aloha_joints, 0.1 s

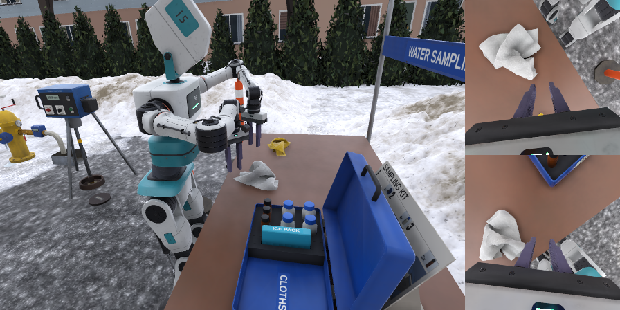R joints 90 37 -89 129 -90 91 -37, 322 -113 141, 1 0 -100, -79 -62 -1, 36. L joints 111 43 -115 119 99 -74 -50, 387 172 135, 0 0 -100, -85 52 0, 36. Torso joints 390. Base. Camera 479 -1127 667, -15 90 -42, 99 14 -5
[1.942, 0.752, -2.008, 2.078, 1.727, -1.289, -0.878, 0.28, 1.572, 0.654, -1.553, 2.252, -1.565, 1.583, -0.640, 0.28, 0.390, 0.000, 0.000, 0.000]

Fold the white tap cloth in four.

[1.925, 0.685, -2.008, 2.102, 1.710, -1.259, -0.648, 0.28, 1.566, 0.684, -1.556, 2.265, -1.564, 1.581, -0.535, 0.28, 0.391, 0.000, 0.000, 0.000]
